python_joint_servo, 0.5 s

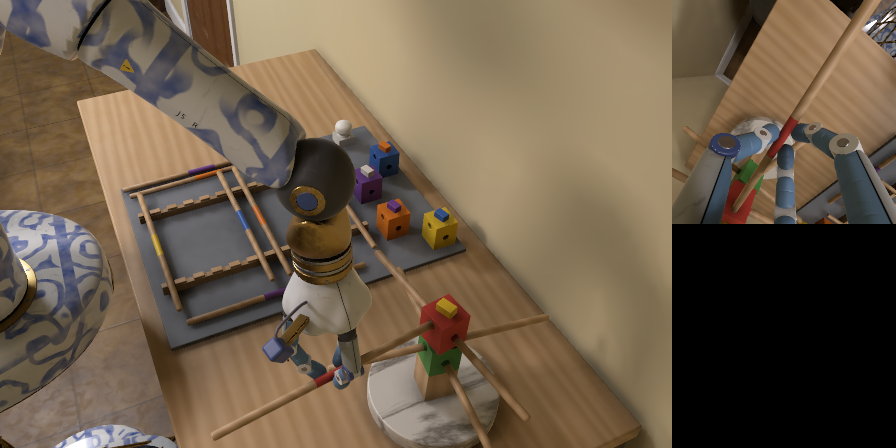R joints 34 28 -3 100 -6 48 -129, 441 -311 181, 1 -14 -99, -12 98 -14, 15, tips 0 -14 148, 14 9 147, -13 9 147. Torso joints 574. Base. Camera 272 -706 807, 29 67 -68, 92 -40 0
arm.servo_j([0.587, 0.482, -0.057, 1.738, -0.107, 0.835, -2.259])
arm.gripper.move(0.015)
arm.move_thumb(0.000, -0.014, 0.148)
arm.move_index(0.014, 0.009, 0.147)
arm.move_middle(-0.013, 0.009, 0.147)
torso.move(0.574)
base.move(0.000, 0.000, 0.000)

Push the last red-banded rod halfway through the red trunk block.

arm.servo_j([0.528, 0.584, -0.044, 1.557, -0.113, 0.927, -2.191])
arm.gripper.move(0.012)
arm.move_thumb(0.000, -0.012, 0.147)
arm.move_index(0.013, 0.008, 0.147)
arm.move_middle(-0.012, 0.008, 0.147)
